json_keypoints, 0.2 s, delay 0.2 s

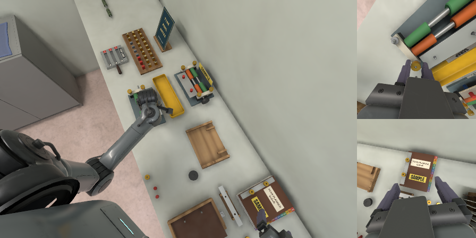R 331 -300 202, 57 0 -82, 0 -100 0, 94. L 368 348 78, 0 0 -100, 96 27 0, 31. Base. Head 42 69. Camera 202 37 903, 27 24 -93, 66 -75 0
{"right": {"points": [261.9, -299.9, 300.1, 330.6, -243.1, 201.6, 330.6, -357.1, 201.8]}, "left": {"points": [367.5, 347.8, 197.9, 392.6, 354.7, 78.0, 343.3, 340.7, 77.8]}, "base": [0.0, 0.0, 0.000], "head": [0.725, 1.200]}

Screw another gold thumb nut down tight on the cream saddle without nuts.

{"right": {"points": [261.7, -299.7, 300.2, 330.3, -243.0, 201.6, 330.3, -357.0, 201.9]}, "left": {"points": [367.8, 347.5, 198.6, 377.8, 346.1, 78.6, 358.0, 348.6, 78.6]}}
